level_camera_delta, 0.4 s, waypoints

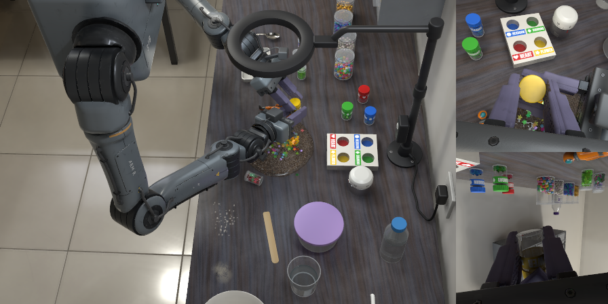R 79 1379 1113, 66 24 71, -75 17 63, 28. L 68 1346 1115, 62 70 -36, -50 0 -87, 31. Base. Camera 1498, -6 81 58, 100 8 0

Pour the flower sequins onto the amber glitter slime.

R501498502502500499472 L499493502501500501470
